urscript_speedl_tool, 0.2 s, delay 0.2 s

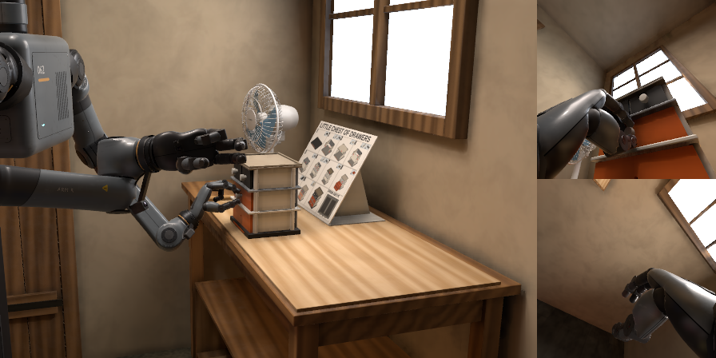R -75 164 917, 52 -12 -84, 83 -15 54, 50, tips 17 14 124, 27 80 125, 6 80 125, -13 40 67. L -92 400 1628, 95 0 31, 9 95 -29, 12, tips 17 -29 124, 24 -58 125, 6 -57 125, -13 -40 66. Base. Camera 1262, 0 21 98, 100 -1 0

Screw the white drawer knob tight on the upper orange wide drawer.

speedl(in_tool([0.000, 0.000, 0.000, 0.00, 0.00, 0.00]), a=5) # right
rq_move(122) # right
set_thumb([0.000, 0.000, 0.000]) # right
set_index([0.000, 0.000, 0.000]) # right
set_middle([0.000, 0.000, 0.000]) # right
set_ring([0.000, 0.000, 0.000]) # right
speedl(in_tool([0.001, 0.001, 0.004, -0.01, 0.02, 1.67]), a=5) # left
rq_move(255) # left
set_thumb([0.000, 0.000, 0.000]) # left
set_index([-0.003, 0.008, -0.001]) # left
set_middle([0.000, 0.000, 0.000]) # left
set_ring([0.000, 0.000, -0.013]) # left
set_base([0.000, 0.000, 0.00])
